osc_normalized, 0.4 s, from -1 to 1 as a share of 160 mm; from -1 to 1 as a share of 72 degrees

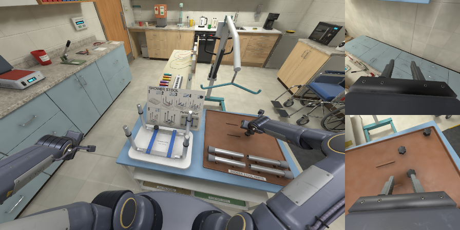R 626 -393 100, 56 -18 -81, -28 -96 2, 45. L 271 517 220, 45 45 -77, -88 8 -47, 45. Base. Camera 52 14 728, 69 12 -71, 18 -98 0

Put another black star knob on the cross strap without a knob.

[0.050, -0.214, -0.184, 0.005, -0.012, 0.000, 0.17, 0.000, -0.002, 0.001, 0.000, 0.000, 0.000, 0.17, 0.000, 0.000, 0.000]
